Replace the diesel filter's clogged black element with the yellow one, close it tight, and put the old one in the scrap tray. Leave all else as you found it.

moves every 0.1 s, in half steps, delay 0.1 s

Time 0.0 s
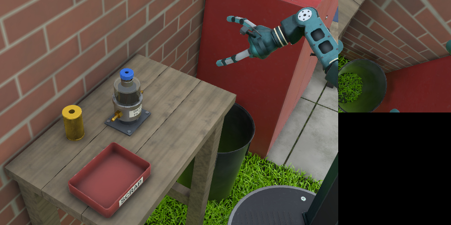C544 R558686521443556560557475578148t500416653i573542653m427542653e619651436

hold
R491494493496500499500t500506500i495497500m505497500
R475484481491502495500t500512500i490494500m510494500
R456474470483506490500t500511500i490494500m510494500
R438464460476508485500t500509500i491495500m509495500
R427458453471512482500t500506500i491495500m509495500
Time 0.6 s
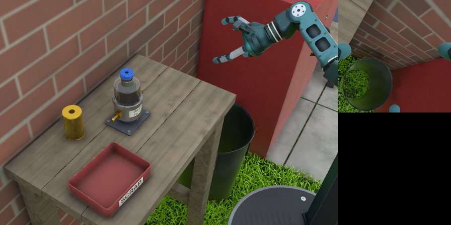C544 R552682516448564556559479578128t500428653i562536653m438536653e620651437

R423456450469514478500t500505500i491495500m509495500
R421458448467518476500t500505500i491495500m509495500
R421458448467522476500t500507500i491495500m509495500
R421458448468526474500t500508500i490494500m510494500
R420458446470528474500t500508500i492495500m509495500
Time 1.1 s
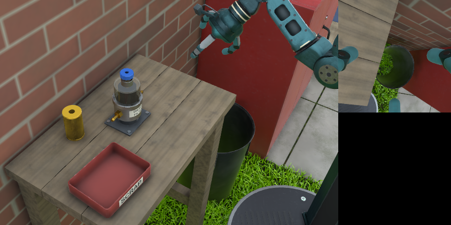C544 R533672502472586542567486573100t500438653i549528653m451528653e609651452

R420460446472530473500t500508500i496498500m504498500
R420462446475532475500t500508500i497498500m503499500
R420460446479534477500t500503500i499500500m501500500
R420462446481536478500t500507499i485491497m515491497
R420462444485538482500t500502500i499500500m501500500
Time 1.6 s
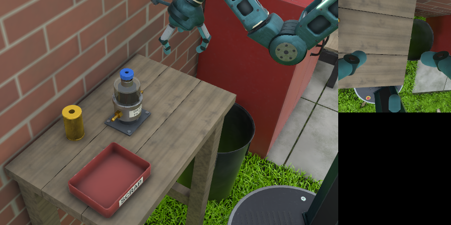C544 R513662488503597526582483554083t500448653i542524653m458524653e579641462

R420464444488538485500t500507499i494497499m506497499
R420468444488536487500t500501500i507504501m493504501
R420470446489536491500
R423474448491534495500t500498500
R425480447494530497500i502501500m498501500
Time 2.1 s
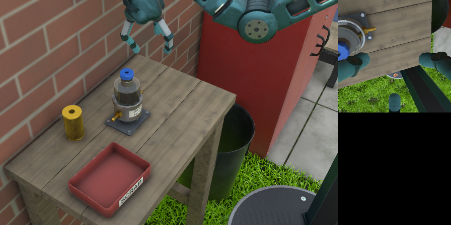C544 R493653473522597511593476527078t500453652i541524653m459524653e556625459

R433490452496526499500
R444500459496520499500
R462512473498514500500
R480520486498508502500
R493520495498504502500
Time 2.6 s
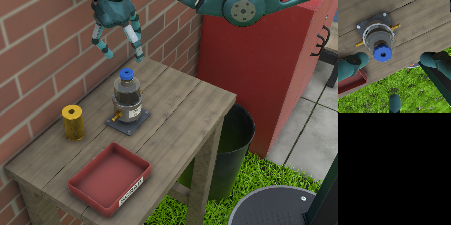C544 R478653462526597503596474510080t500452652i542524653m458524653e544611455

hold
hold
hold
R500502500
Re502496500
R500502500e502488500
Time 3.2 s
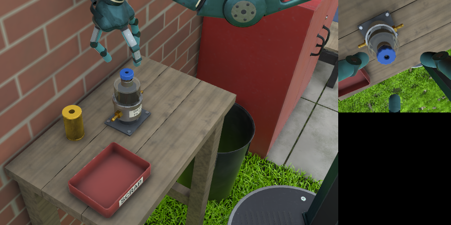C544 R478655462525597502596475509080t500452652i542524653m458524653e544611454

Re504482499
Re506478499
Re506474499
R500500500e504474499
Re504480499
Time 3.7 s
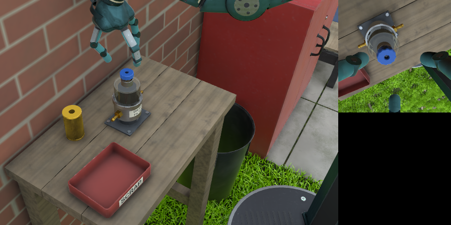C544 R478655462525597502596475509080t500452652i542524653m458524653e545605454

R500500500
hold
hold
hold
R500514498t500501500i499499500m501499500
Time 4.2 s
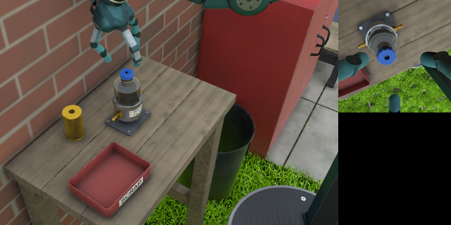C544 R478655462525597502596475509080t500452652i542524653m458524653e545604454

R499528496500498498500t500507500i494497500m506497500
R499538494t500512500i490494500m510494500
R497536496t500512500i490494500m510494500
R498538498t500504500i494496499m506496499
R500538500t500516495i479488492m521488492
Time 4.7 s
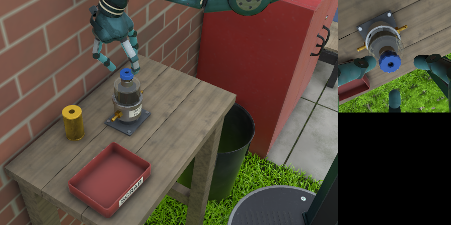C544 R478663461526597502596474510058t500464652i533519653m468519653e545603454

R500532500t500501500i498499500m502499500
R500524500t500511497i487492496m513492496
R500512500t500495502i508504503m492504503
R500504500t500496502
Ri509505503m491505503
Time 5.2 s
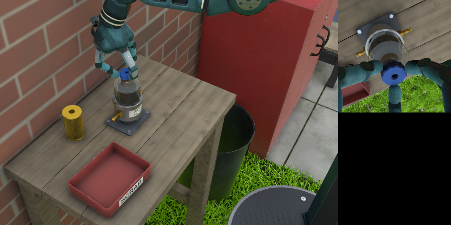C544 R478669461526597502596474510040t500470651i524514651m476514651e545603454

R500500500502500500500i504502501m496502501
hold
hold
R500500500t500503500i498499500m502499500
R500502500498498500500t500509500i493496500m507496500
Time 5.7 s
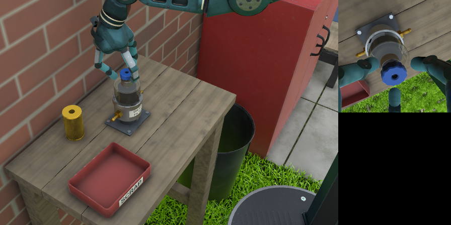C544 R478669461526597503596474510051t500467653i530517652m470517652e545603454

Rt500512500i490494500m510494500
R500500500500496500500t500506500i490494500m510494500
R500500500500494500500t500500499i496497500m505497500
R502500500500490500500t500507498i495497498m506497498
R500500500500482500500t500517493i484491491m517490491
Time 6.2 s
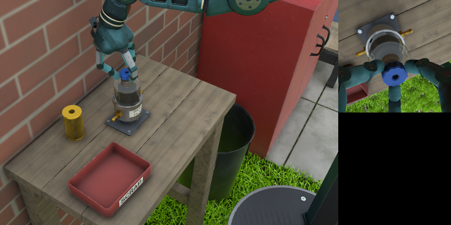C544 R478669461526597503596474513034t500474653i521512653m478512653e545603454

R500500498500468500500t500522490i477487486m523486486
R502498498500432500500t500521490i477486486m524486486
R504498497500398500500t500519492i479488488m521487488
R504498497500382500500t500520491i477487487m523486486
R506498499500378500500
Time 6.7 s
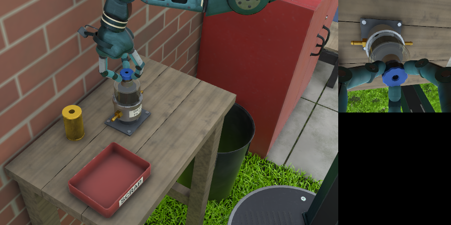C544 R478669461519597517573474563030t500477652i520511652m480512652e545603454

R506498499500378500500t500522489i475485484m526485483
R506498501500378498500t500525488i472484482m528483482
R504498501502378498500t500526487i471483480m530482480
R504498503502378498500t500524488i473484482m527484482
R504498503502378500500t500526487i471483480m530482480
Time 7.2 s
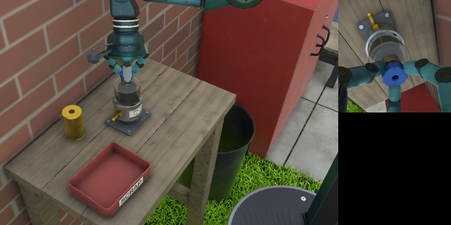C544 R478669460494597525478474594029t500477652i520511652m480512652e543599455

R503498506500378500500
R503498506502378500500
R501498506502378500500
R499498506502376500500
R499498506502376500500t500523489i474484483m527484483
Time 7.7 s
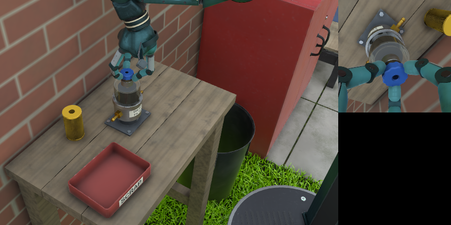C544 R478669461475597506406474523029t500477652i520511652m480511652e541596454

R497498504502378502500t500525487i471483480m529483480
R497498504500378502500
R497498504500378502500
R494498503500378502500t500523489i473484483m527484483
R494498501500378502500t500522490i475484484m526484484
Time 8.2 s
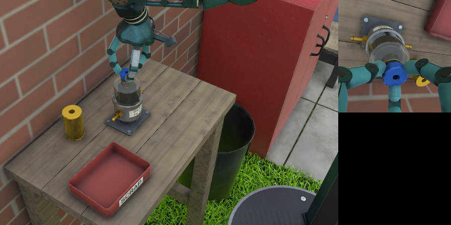C544 R478669461483597480436474427029t500477652i520511652m480512652e541597453

R494498501500378502500t500518492i479487488m521487488
R494498499500378502500i479487488m521487488
R496498499500378500500t500520491i477486486m523486486
R496498497500378500500t500519492i479487487m521487487
R496498497498378500500t500521490i476485485m524485485
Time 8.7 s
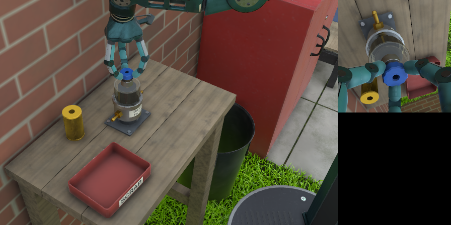C544 R478669461510597476536474410030t500477652i520511652m480512652e543601453

R497498496498378500500t500520491i477486486m523486486
R499498496498386502500t500518492i479487488m521487488
R500498498500428502500t500521490i476485485m524485485
R500498500500470500500t500518492i479487488m521487488
Ri479487488m521487488
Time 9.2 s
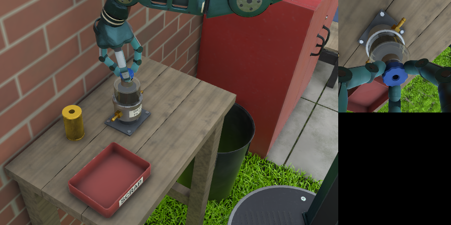C544 R478669461524597492592475469030t500477652i520511652m480512652e545604453

Ri479487488m521487488
Ri479487488m521487488
hold
Rt500509497i489493495m511493495
R500498500500502500500t500501500i499500500m501500500
R500498500500504500500t500499500i501500500m499500500
R502498500500506498500t500499500i501501500m499501500
R502500502498532498500t500498499i501501499m499501499
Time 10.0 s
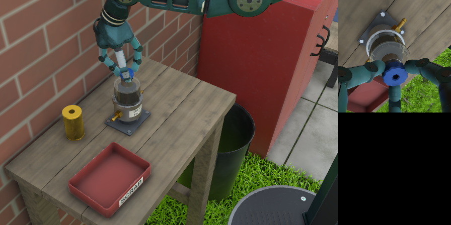C544 R478669461524597492592475469033t500476653i521512653m478513653e545604453

R502500502498578500500t500498499i502501499m498501499
R504500503500612500500t500495500i505503500m496502500
R504500501502624500500t500495500
R504500501500624500500t500497500i503502500
R502500500500624500500
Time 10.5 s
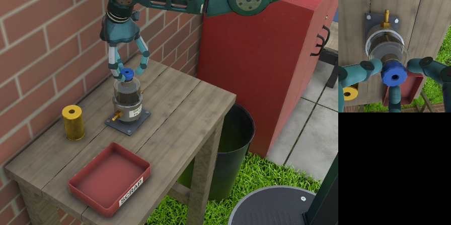C544 R478669461513597478550474417043t500470652i526515652m475515652e545603453

R502500500500624498500
R504498499500626498500
R504498497500626500500
R504500497500624500500
R504500497500624500500
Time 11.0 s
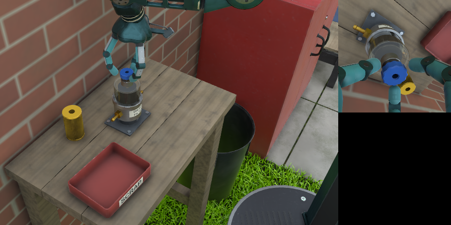C544 R478669461485596478447473419045t500469652i527516652m474515653e542599453

R502500498500624498500
R500500498500626498500
R500498498500624500500
R500500498500624500500
R500500498500626500500
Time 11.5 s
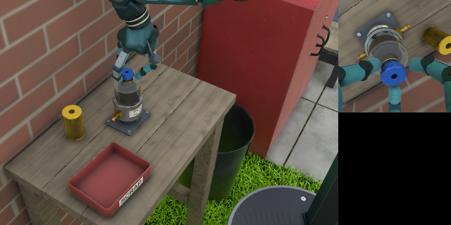C544 R478669461474596504404474512045t500469652i527516652m474515653e541595454

R498498498500626500500
R498500498498624500500
R496500501498624500500
R498502500500626500500
R496500501500626500500
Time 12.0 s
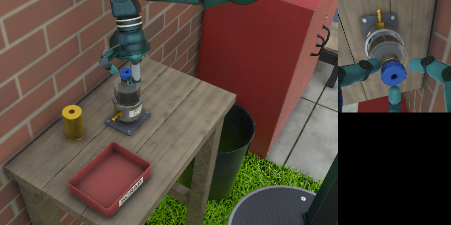C544 R478669461492597525469474591045t500469652i527516652m474515653e542598455

R498500500500624500500
R498500502500624500500
R498500502500624502500
R496500503500624502500
R498502502500624500500
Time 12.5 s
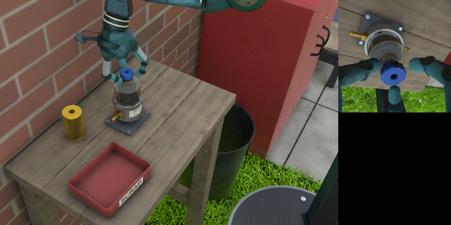C544 R478669461521597516576474559045t500469652i527516652m474515653e545603454

R498500500500598500500
R498500500500552502500
hold
hold
hold
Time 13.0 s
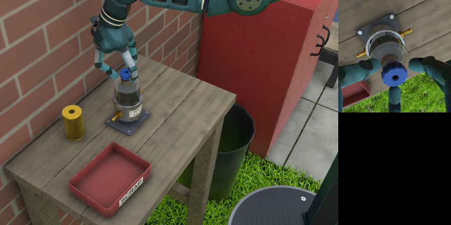C544 R477669461525597502596475509045t500469652i527516652m474515653e545603454

hold
R500500498500498500500t500502500i498499500m503499500
R500500498500496500500t500504500i496498500m504497500
R502500500500494500500t500504500
R502498500500486498500t500504500i496498500m504497500
R502500500500448498500t500504500i496498500
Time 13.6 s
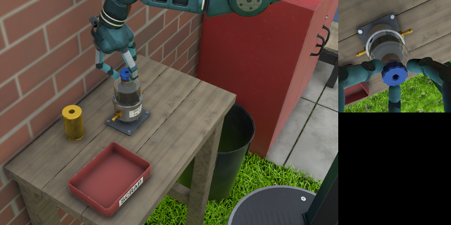C544 R478669461525597503596474513037t500473652i524514652m478513653e545604454

R502500498500404500500t500501500
R502500498500380500500t500509496i489494495m513493494
R504498497500376500500t500520491i477487487m525485485
R504498497500374500500t500524488i472484482m530482480
R504498499498374500500t500522489i475485484m528484482
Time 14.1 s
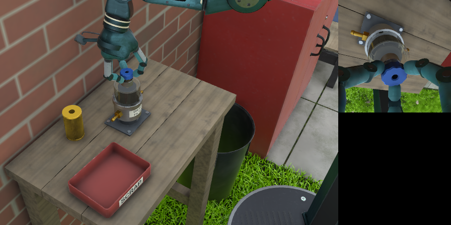C544 R478669461514596523550474583030t500476652i520511651m480511652e544602454

R504498499500376500500t500520490i476486485m526485483
R504496501500376500500t500519491i477487486m525485484
R504496501500374500500
R503496504500374500500
R503496504502376500500i478487487m524486485
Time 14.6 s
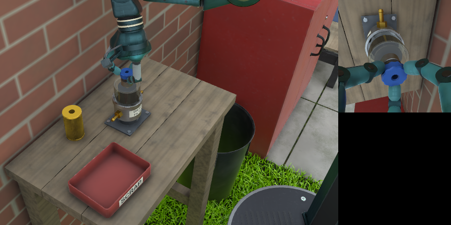C544 R478669461485597521447474580030t500476651i520511651m481511652e542598455

R503496504502376500500
R501496504500376500500
R501496504500374500500
R499496504500374500500
R499496504502374502500
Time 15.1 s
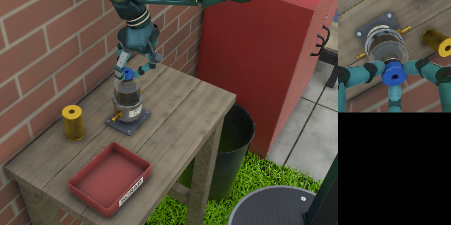C544 R478669461474597496404474487030t500476651i520511651m481511652e541596454

R497496504502376502500
R496496503500376502500
R496498503500374500500
R496498503500374500500
R496496501500374502500
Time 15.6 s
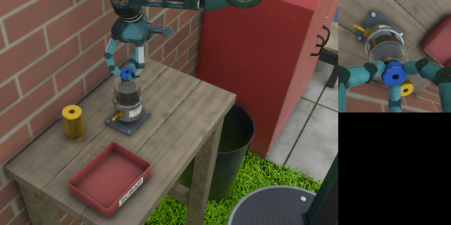C544 R478669461492596475470474408030t500476651i520511651m481511652e542598453

R496496501500376502500
R496496499500376502500
R496498499500376500500
R498498498500374500500
R498496498500384502500
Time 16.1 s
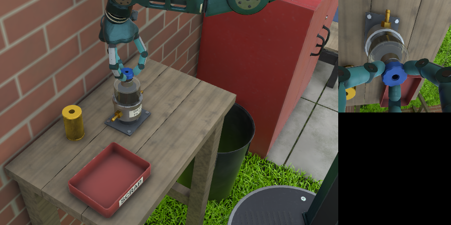C544 R478669461519596482569474433030t500476651i520511651m480511652e544602453

R498496498498424502500
Rt500516493i481489489m521487487
Rt500517492i479488488m523486486
R498498502500500500500t500518492i478487487m524485485
hold
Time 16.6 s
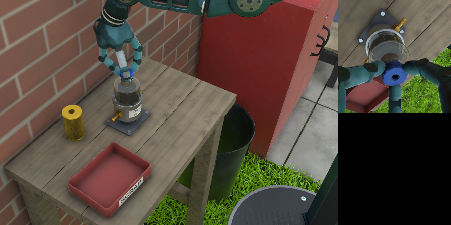C544 R478669461524597492592474470030t500476651i520511651m480511652e545604453

hold
R498498502500504498500t500514494i483490491m519489489
Rt500505498i494496497m507496497
R500498502500506500500t500499500i501500500m499500500
R500498502500516500500t500499500
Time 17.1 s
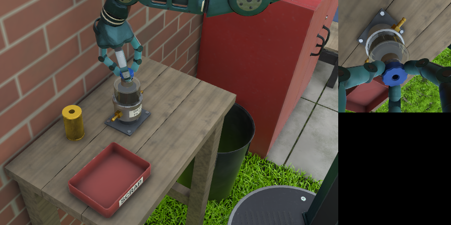C544 R478669461524597492592474469031t500476651i521512652m480512652e545603453

R502498502500556498500t500498500i501501500m499501500
R504500503500598498500t500498500i501501500m499501500
R504502503500620498500t500497500i502501500m498501500
R504502501500624498500i502501499m498501499
R504498501502626500500i502501500m497502500
